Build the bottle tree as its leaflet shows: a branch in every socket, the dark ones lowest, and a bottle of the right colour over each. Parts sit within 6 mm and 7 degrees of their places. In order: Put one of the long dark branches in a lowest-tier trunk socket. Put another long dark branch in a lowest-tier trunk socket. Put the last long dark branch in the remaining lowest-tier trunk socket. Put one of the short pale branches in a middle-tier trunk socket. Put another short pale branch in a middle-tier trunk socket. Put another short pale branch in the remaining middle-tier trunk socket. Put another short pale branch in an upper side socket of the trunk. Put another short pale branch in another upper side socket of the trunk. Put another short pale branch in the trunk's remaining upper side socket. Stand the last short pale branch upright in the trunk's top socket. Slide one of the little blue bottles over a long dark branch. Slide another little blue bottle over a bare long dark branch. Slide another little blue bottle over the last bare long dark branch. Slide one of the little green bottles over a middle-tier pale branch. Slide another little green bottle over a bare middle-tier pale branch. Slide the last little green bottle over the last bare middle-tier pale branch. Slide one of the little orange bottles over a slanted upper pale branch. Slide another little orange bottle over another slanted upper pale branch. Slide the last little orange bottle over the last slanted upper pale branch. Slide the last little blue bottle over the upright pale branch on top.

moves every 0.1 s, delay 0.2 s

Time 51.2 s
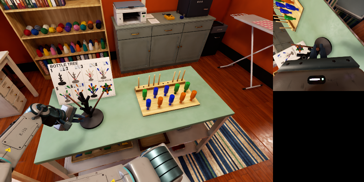C545 R432650348539581544465557426009e438572249 E472546

R499504503
R499505504
R499509507
R498513510
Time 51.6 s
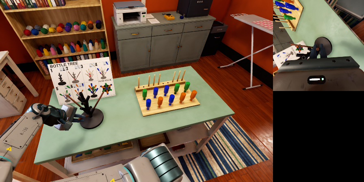C545 R432651349539581544465557426009e438573250 E472546

R498514512
R498513512
R499509508
hold
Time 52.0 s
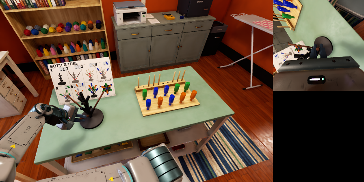C545 R432655352539581544465557426009e435575253 E472546

hold
R499502501500500501515
hold
R499502501500500500500
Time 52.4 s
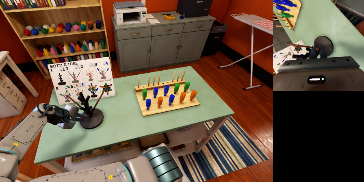C545 R432656354539581544465557426009e434577255 E472546

hold
R499497499
R497489494
R495482488
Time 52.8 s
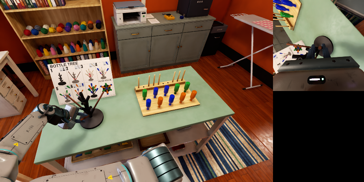C545 R432657354539581544465557426024e434577255 E472546

R494477483
R502473491499499499504
R514471507498496498500
R525472524497492496500
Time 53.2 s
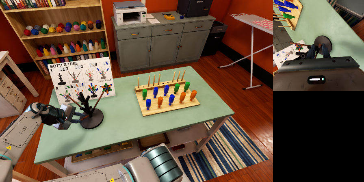C545 R430649349539581544465557426024e438573250 E472546

R532475533495487494500
R534480537493485493500
R535485541493484493500
R534493544493484493500
